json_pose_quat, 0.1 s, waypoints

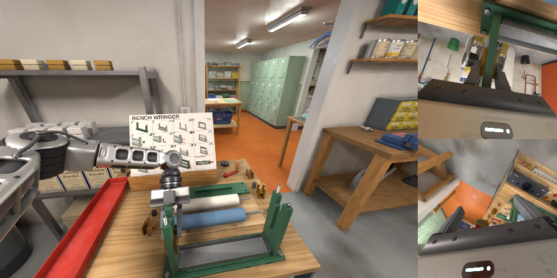R 337 -340 328, 48 0 -88, -76 50 -42, 110. L 335 197 130, -64 -31 -70, 43 -90 0, 30. Base. Head 17 25. Camera 128 26 537, 87 26 -42, 28 -96 0
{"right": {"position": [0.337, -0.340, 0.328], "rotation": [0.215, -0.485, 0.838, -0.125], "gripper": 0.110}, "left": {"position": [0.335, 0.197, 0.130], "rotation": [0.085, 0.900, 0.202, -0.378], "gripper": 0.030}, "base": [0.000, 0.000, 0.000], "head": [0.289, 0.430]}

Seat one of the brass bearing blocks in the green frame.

{"right": {"position": [0.338, -0.340, 0.329], "rotation": [0.218, -0.483, 0.839, -0.126]}, "left": {"position": [0.335, 0.197, 0.128], "rotation": [0.084, 0.902, 0.198, -0.375], "gripper": 0.042}, "head": [0.286, 0.430]}
